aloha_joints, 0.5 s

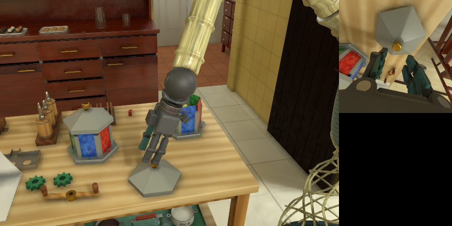R joints 128 2 34 105 -86 -28 78, 763 72 115, 38 9 -92, -27 96 -1, 49. Torso joints 606. Camera 682 757 641, 3 -87 -50, -100 -3 0
[2.226, 0.034, 0.599, 1.834, -1.498, -0.493, 1.362, 0.44, 0.606]

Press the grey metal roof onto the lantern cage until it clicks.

[2.204, 0.013, 0.562, 1.835, -1.558, -0.454, 1.425, 0.44, 0.606]
